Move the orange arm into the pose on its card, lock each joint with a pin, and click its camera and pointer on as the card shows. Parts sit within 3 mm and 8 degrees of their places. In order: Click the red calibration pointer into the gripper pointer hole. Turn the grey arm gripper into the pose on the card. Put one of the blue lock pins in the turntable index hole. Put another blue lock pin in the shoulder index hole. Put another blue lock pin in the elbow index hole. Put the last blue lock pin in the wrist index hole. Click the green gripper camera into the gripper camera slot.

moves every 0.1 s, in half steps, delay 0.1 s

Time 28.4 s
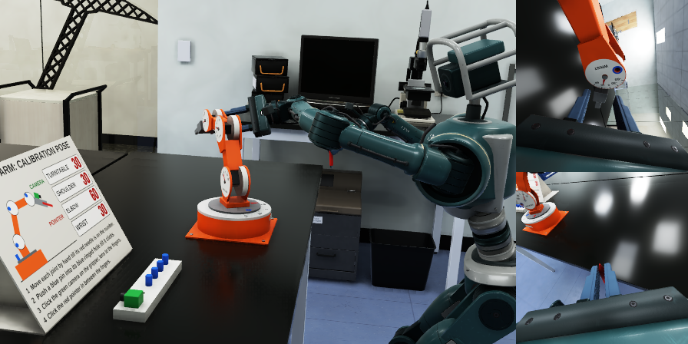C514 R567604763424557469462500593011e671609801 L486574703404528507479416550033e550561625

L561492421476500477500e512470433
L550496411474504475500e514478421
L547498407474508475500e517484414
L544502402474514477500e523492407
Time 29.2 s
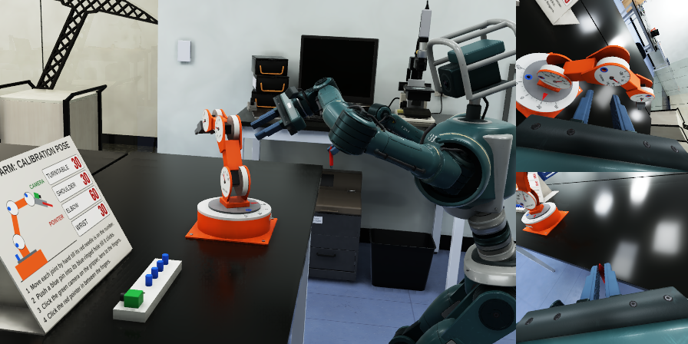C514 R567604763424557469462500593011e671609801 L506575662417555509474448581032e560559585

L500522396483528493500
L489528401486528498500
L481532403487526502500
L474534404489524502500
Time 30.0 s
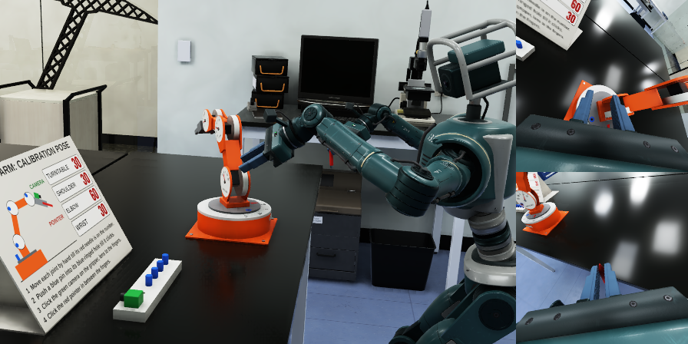C514 R567604763424557469462500593011e671609801 L496588620423557529507463593032e588582553

L454540413493514507500
L452540416493510507500
L451542418491508506500
L450544418489504506500
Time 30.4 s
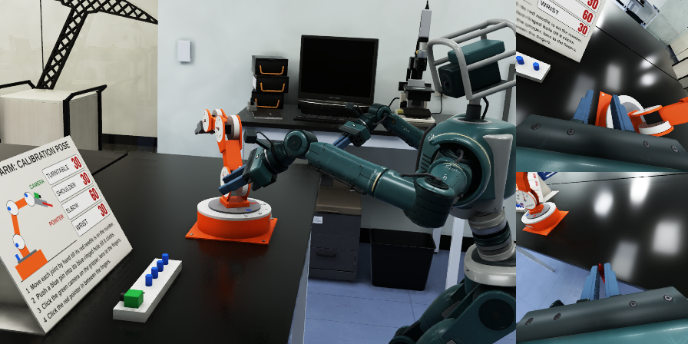C514 R567604763424557469462500593011e671609801 L485597601422554532517469594032e593584551

L446544417489502506500
L445544419487498506500
L445544419483494505500
L446544425479490504500
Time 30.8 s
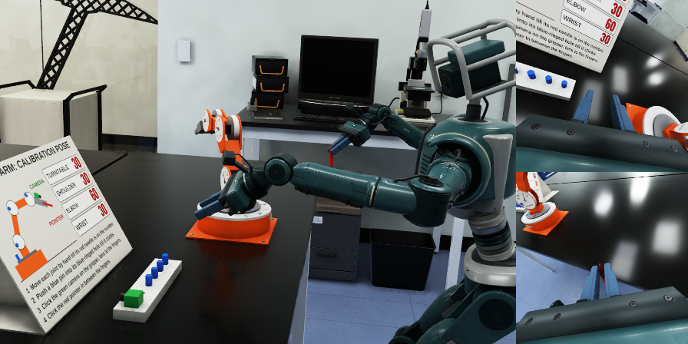C514 R567604763424557469462499593011e671609801 L473607583420554525517479596032e590584552

L451544432473484503500
L462536451469480501500
Re498500500 L477524470472480499500e475488516
L488510486482486499500
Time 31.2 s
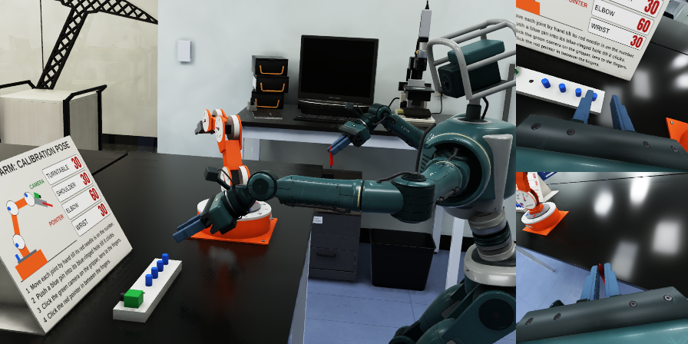C514 R567604763424558469462500593011e671609801 L465616571418557504504500600032e584583556

hold
hold
hold
hold
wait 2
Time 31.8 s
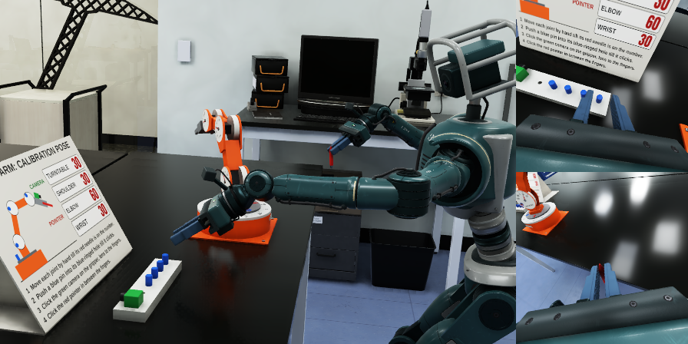C514 R567604763424557469462500593011e671609801 L464616571418557500502502600032e583582556

L500500502
hold
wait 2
L490520500502500500500
L480538500504498503500
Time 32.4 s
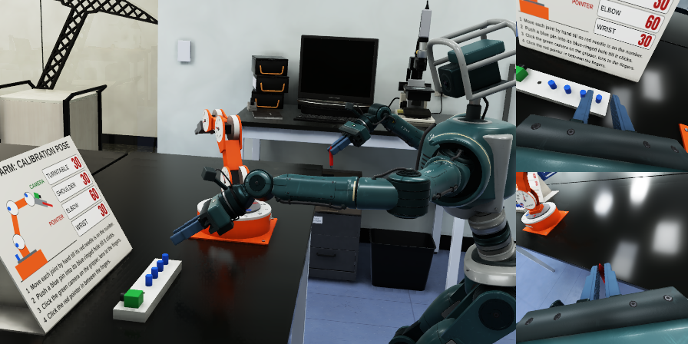C514 R567604763424557469462500593011e671609801 L464616571418557500502502600032e582582557

L478542500
L484536499502500500500
L488530500
L490524500
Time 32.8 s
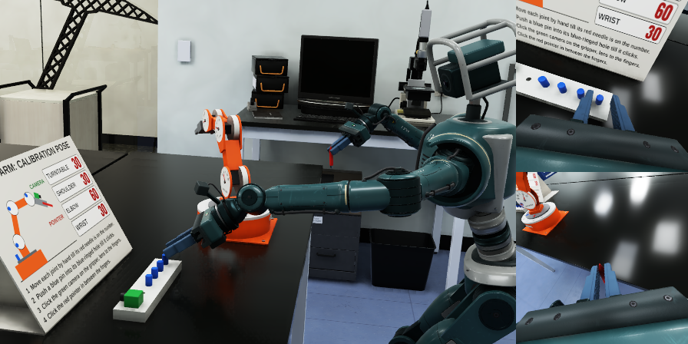C514 R567604763424557469462500593011e671609801 L460625571417556501501500600032e578582560

L494514501
L498504500
hold
L500500500500500500468
hold
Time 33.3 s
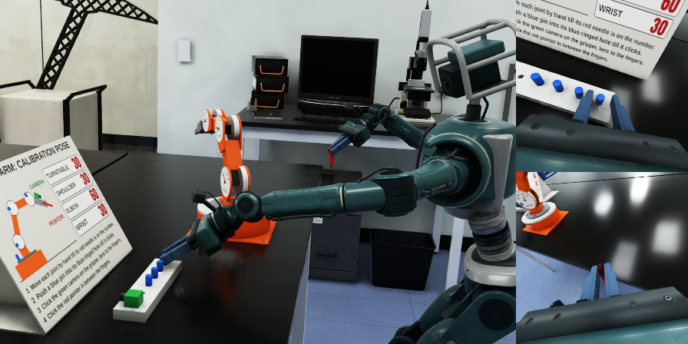C514 R567604763424557469462500593011e671609801 L459627571417556501501500600032e577583560

hold
hold
hold
hold
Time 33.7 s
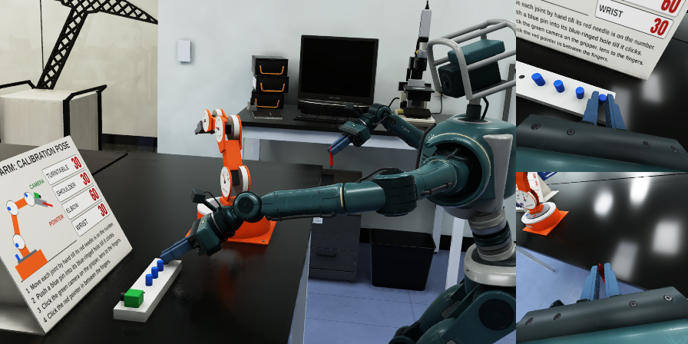C514 R567604763424557469462500593011e671609801 L458627571417556501501500600012e577583560

hold
hold
L500484500
L502466502
L504450511497506495500
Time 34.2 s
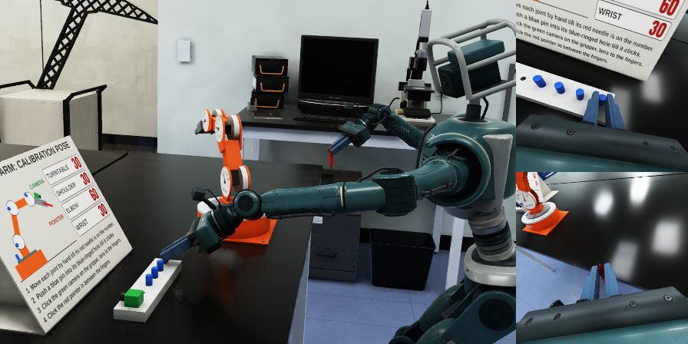C514 R567604763424557469462500593011e671609801 L459624571417556501501500600012e577582560

L508442524494512489500
L517446554497520483500
L525452586500528480500
L533460601501532482500
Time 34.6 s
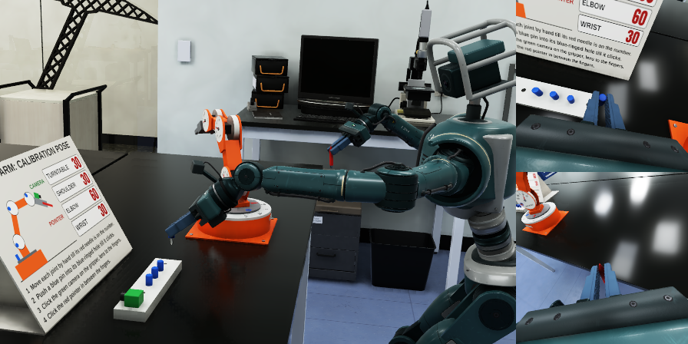C514 R567604763424557469462500593011e671609801 L462612583425565511516502599012e577579561

L537464602503534484500
L542472597498536487500
L548478594496536489500e495486505
L560488584494534491500e507486497
